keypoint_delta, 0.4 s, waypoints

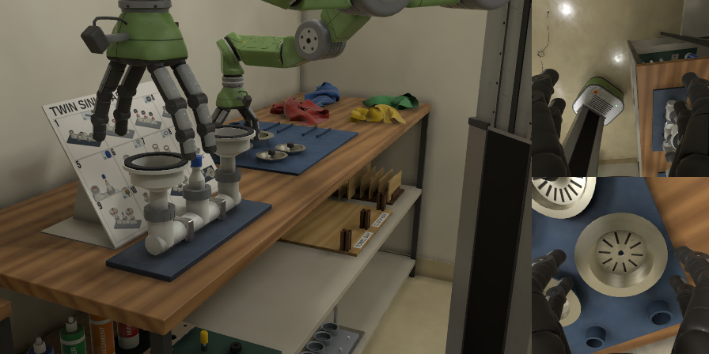R -91 431 1708, 0 100 0, -83 0 -56, 116, tips 18 -66 146, 18 66 146, -18 67 147, -18 -67 147. L -138 183 730, 0 100 0, -83 0 56, 126, tips 18 74 147, 18 -74 147, -18 -74 147, -18 74 147. Base. Camera 492, 0 31 95, 100 0 0

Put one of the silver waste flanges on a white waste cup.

R499518499491500494508500506t500502501i500494501m500493500r500506500 L500500500500500500500500500 B500500500
